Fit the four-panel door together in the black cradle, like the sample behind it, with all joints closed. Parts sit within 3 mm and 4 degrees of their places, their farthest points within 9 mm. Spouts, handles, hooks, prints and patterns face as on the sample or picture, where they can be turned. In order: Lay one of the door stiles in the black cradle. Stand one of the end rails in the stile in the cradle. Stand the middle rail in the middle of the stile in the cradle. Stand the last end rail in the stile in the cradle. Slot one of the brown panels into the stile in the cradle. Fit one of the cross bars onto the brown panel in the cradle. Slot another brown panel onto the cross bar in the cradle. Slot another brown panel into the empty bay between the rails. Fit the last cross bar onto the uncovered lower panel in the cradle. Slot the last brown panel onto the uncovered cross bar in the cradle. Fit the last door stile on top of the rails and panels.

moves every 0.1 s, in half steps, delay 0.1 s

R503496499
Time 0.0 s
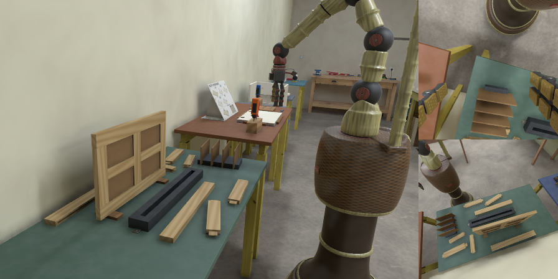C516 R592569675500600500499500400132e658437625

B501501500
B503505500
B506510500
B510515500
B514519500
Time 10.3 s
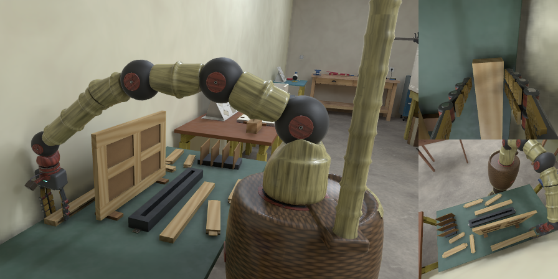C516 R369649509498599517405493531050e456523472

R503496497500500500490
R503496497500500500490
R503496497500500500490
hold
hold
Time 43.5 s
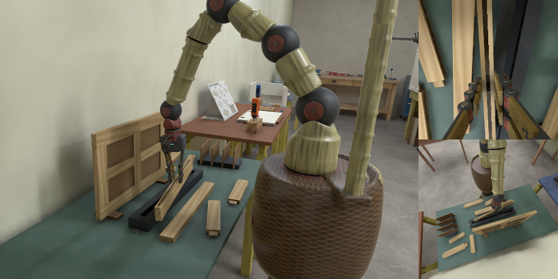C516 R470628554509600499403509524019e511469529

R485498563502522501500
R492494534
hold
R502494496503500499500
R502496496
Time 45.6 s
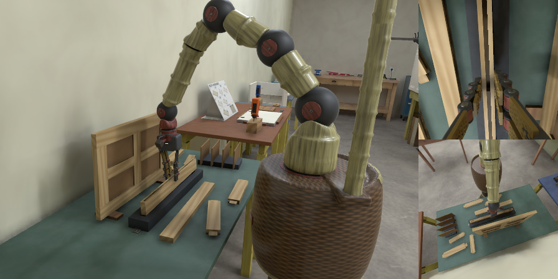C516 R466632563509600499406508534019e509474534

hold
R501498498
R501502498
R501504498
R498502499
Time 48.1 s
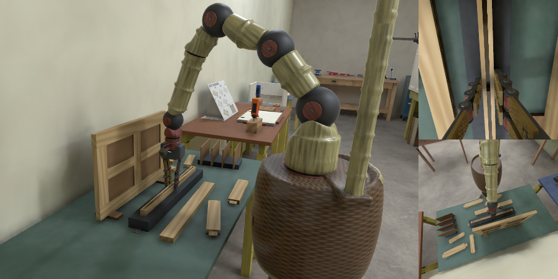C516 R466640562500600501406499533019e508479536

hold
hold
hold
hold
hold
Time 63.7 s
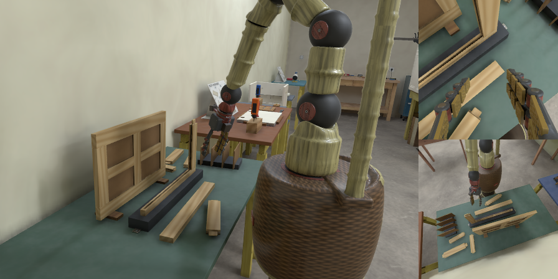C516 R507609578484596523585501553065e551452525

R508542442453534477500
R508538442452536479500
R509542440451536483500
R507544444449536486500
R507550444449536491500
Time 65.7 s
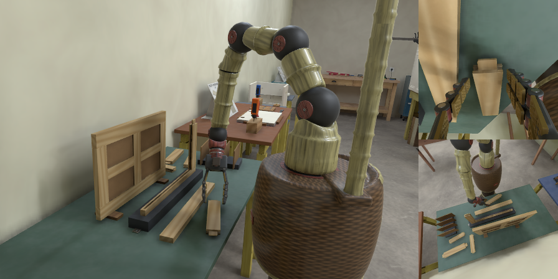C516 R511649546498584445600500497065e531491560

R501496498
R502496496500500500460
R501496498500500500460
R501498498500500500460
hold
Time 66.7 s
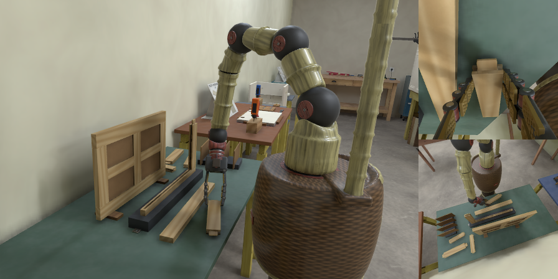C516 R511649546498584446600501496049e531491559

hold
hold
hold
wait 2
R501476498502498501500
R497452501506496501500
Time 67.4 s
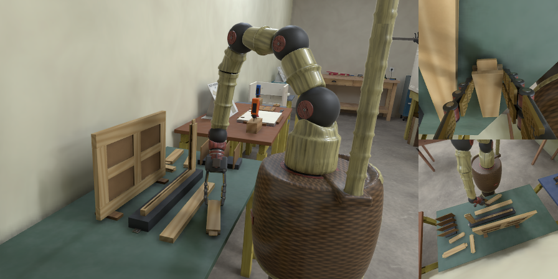C516 R511649546498584446600500497049e531490559

R490428507519484502500
R483418508530474502500
R477412512537464505500
R475414513538462508500
R476418516538460512500
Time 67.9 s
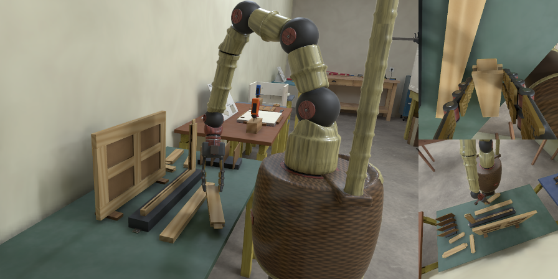C516 R507631548503595468598502517049e534467538

R476420516539462515500
R476424516538462519500
R474426515536462522500
R472430514537464525500
R470430513536466527500
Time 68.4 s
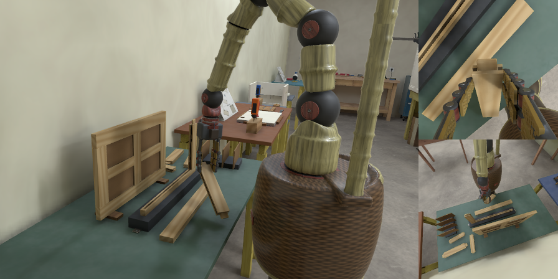C516 R500612552492600503586506551049e547450518

R470434513535466529500
R468436512535468529500
R469442510532472527500
R469448510528474525500
R467450511525474527500
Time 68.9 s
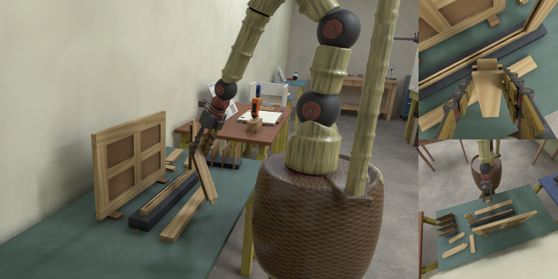C516 R492596556463589527566505575049e560444506

R458446512526470531500
R449444512529468534500
R442450514528468536500
R441460515522470534500
R445478515516476529500
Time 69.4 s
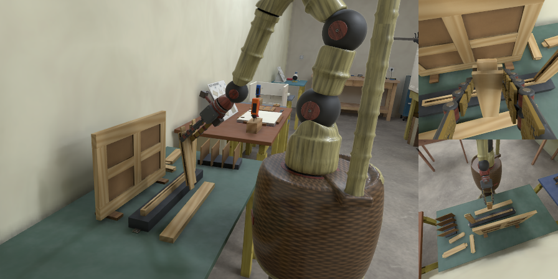C516 R479584559431565532543501590049e561446508

R457492514510484522500
R479498508505492513500
hold
R505496498
hold
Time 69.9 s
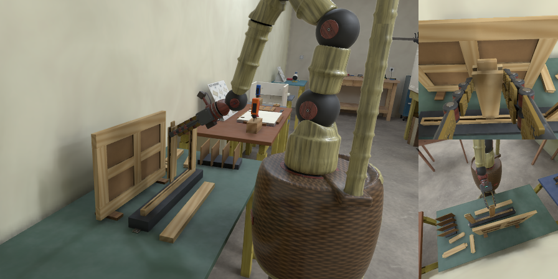C516 R471583561420554528533500594049e557450514

hold
R502502496
R502506495
R505508493
R504506495
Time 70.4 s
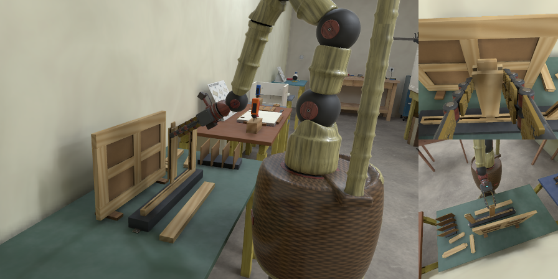C516 R471584561420554528533500594049e556451514

R503508497
R503508499
R503508499
R503508499
R503508497
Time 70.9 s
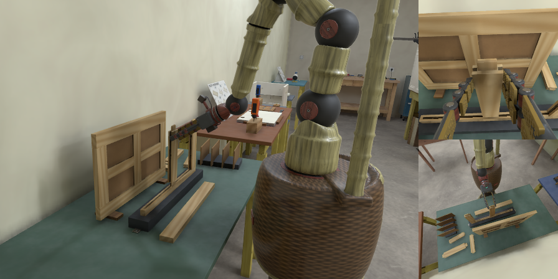C516 R472587561420554528533500594049e554453516

R501510498
R501512498
R501512498
R503512499
R503512499
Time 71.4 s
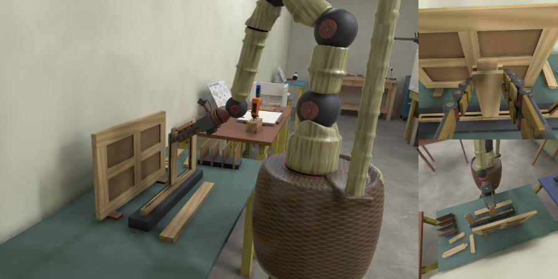C516 R472590560421554528533500594049e552455518

R503512499
R501512498
R501514498
R503496499
hold
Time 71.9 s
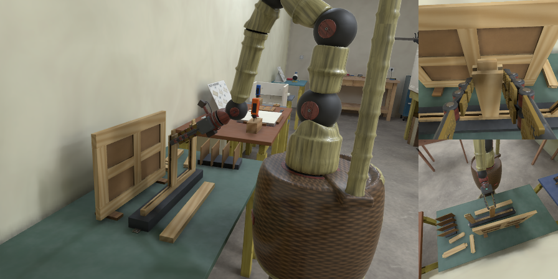C516 R472591560420553528533500594049e552456519

R500496500
hold
hold
hold
R501498498500500500519
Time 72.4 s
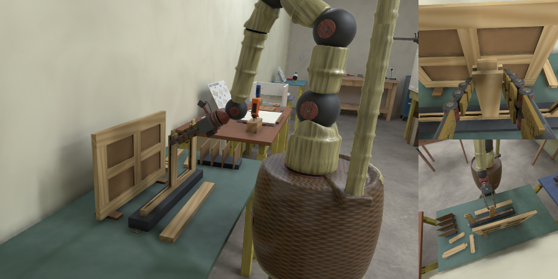C516 R472591561420554528533500594049e552455518

hold
hold
hold
R503496499
hold
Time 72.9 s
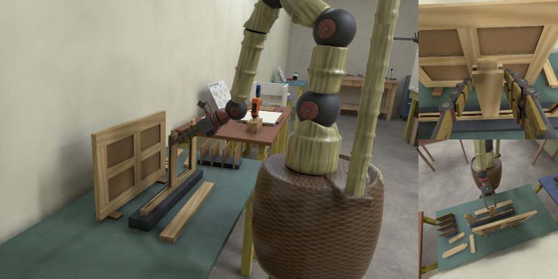C516 R471591561421554528533500594065e552455518

hold
hold
R519484491
R537470486499500502500
R546458490495506502500
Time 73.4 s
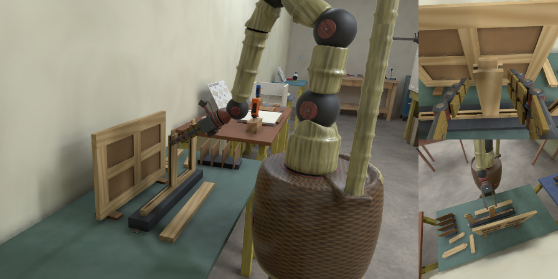C516 R475589559420554528533500594068e555453516

R544454500488514503500
R534452517475526507500
R525452533466538509506
R519454541462544512500
R518458543461548514500
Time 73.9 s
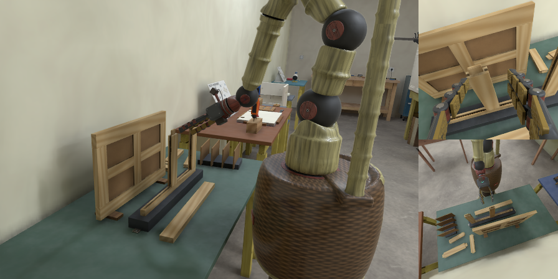C516 R483577564425556535555523580068e565444508

R520464544463550514500
R520468544465550515500
R518472543466550518500
R518474543468552519500
R518476547470552519500
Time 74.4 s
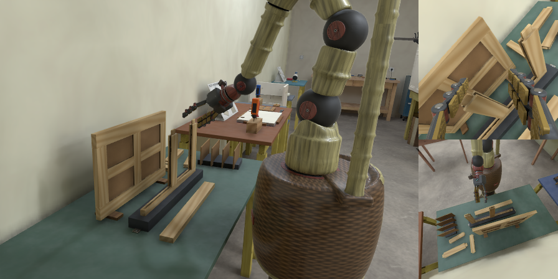C516 R487570576435559548576553537074e570440503

R518478549469550521500
R518482554471550522500
R519486561471550520500
R521492577471548516500
R521498592472544509500
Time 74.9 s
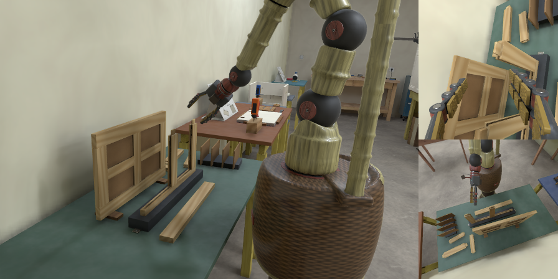C516 R491566591448563557570570487074e569439505

R520510603471534496500
R516520608470522483500
R513532609470514478500
R510540607470510478500
R507550604470510478500
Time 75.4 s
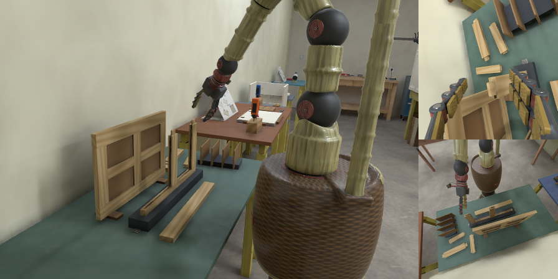C516 R493573618468583546572553455074e559444524

R502556599472510479500
R493564591470512483500
R486562577473514486500
R491540546484510493500
R498512514
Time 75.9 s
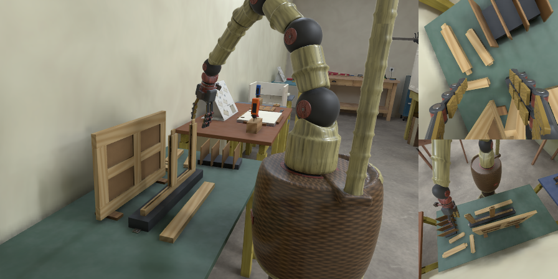C516 R491589640485595525573528438074e546460550

hold
hold
hold
hold
R498500504
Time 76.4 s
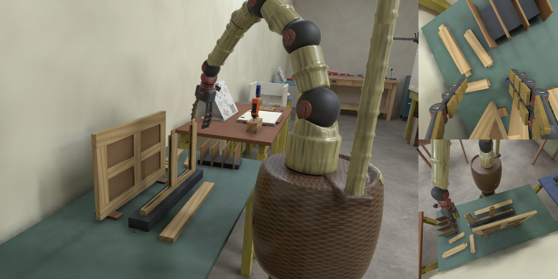C516 R491589640484595526573529438074e546460550

R499498502
R501496498
R502496496
hold
hold
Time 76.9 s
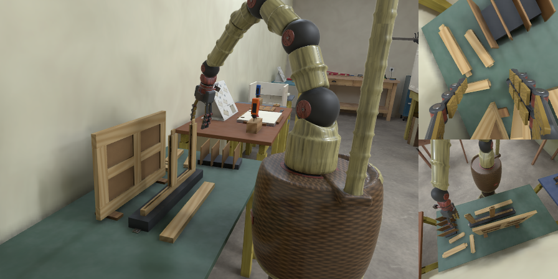C516 R491589640484595526573530438074e546461550

R493516516496524505500
R485534535493550510500
R481546542491562511500
R481540538493562512500
R483534530495562511500
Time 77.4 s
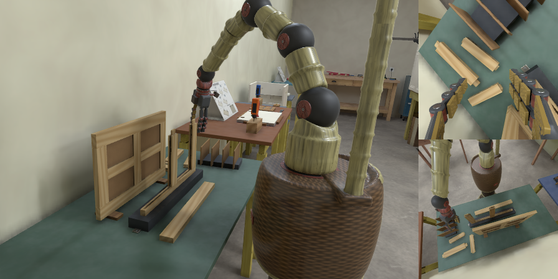C516 R486598648488596526541529414074e541470558

R482530525497562512500
R481530524497562512500
R479532523497562512500
R477532523497562512500
R476530520497562512500
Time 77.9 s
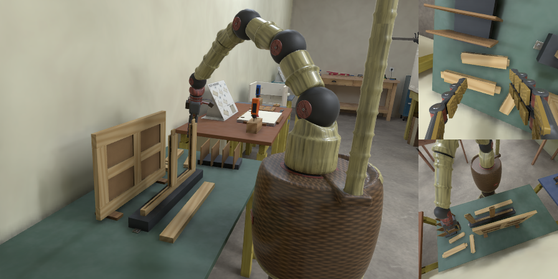C516 R481607655493596528486526405074e534481564

R477528518499562513500
R478530516501562513500
R476530514501562512500
R472530514501562512500
R469528515501562512500
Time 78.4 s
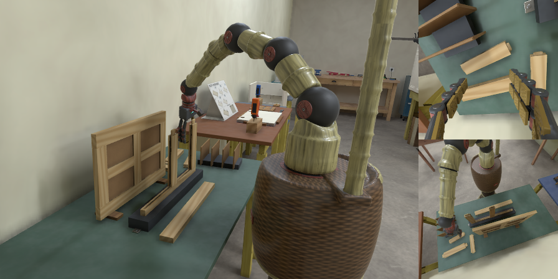C516 R474615660499596529435521427074e527493568

R470530513502562514500
R468528512504562515500
R465528511504562515500
R461530509504562515500
R458532510504560515500
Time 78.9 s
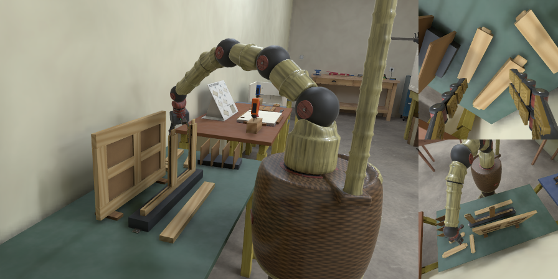C516 R464624664504595530404512473074e520508570

R450534509504560515500
R448536508506558516500
R454544506505548513500
R464552506504534511500
R483556508501518507500
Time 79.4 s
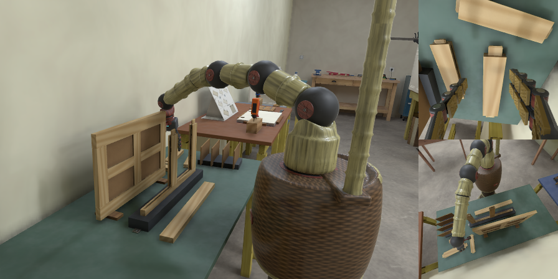C516 R452636666507595530402502519074e512531572

R498552510
R506528507
hold
hold
hold
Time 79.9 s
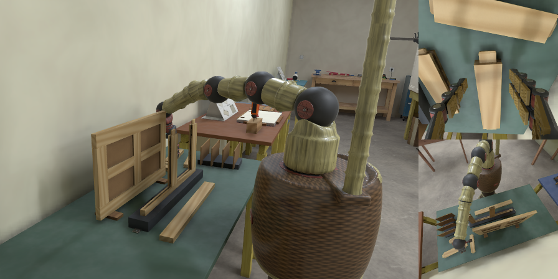C516 R451643668506595530402500521074e512540573

hold
hold
R504496495
R508492492
R508492491
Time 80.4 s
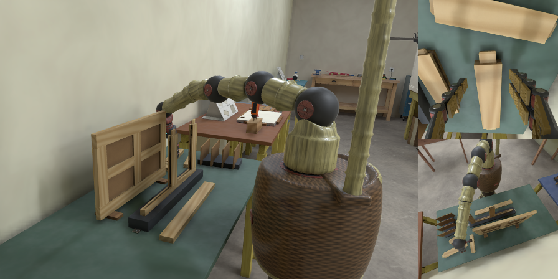C516 R451644668507595530402500521074e512539573

hold
hold
hold
R499508497
R496522498
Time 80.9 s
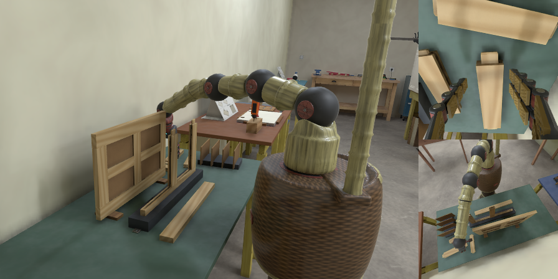C516 R451644668506595530402500521074e512539573

R500530500
R503524503
R505508502
hold
R504492495
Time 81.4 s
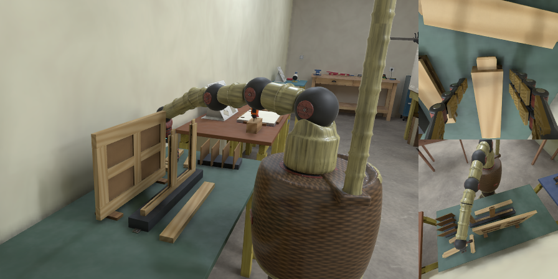C516 R451650669507595530402500521074e512548573

R505494493502500501460
R505496493500500500460
R504494495500500500460
hold
hold
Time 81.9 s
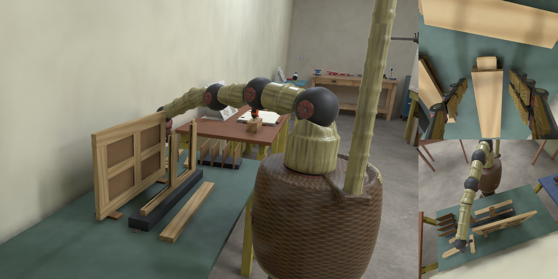C516 R451650669507595530402500521070e512548573

R504494495500500500460
R505494493500500500460
R505496493500500500460
R505494493502500501490
R504494495502500501490
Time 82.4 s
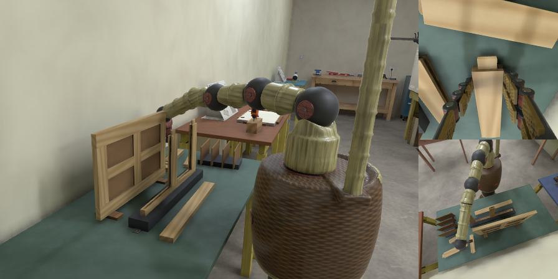C516 R451650669507595530402500521050e512548573

R504494495500500500490
hold
hold
hold
hold
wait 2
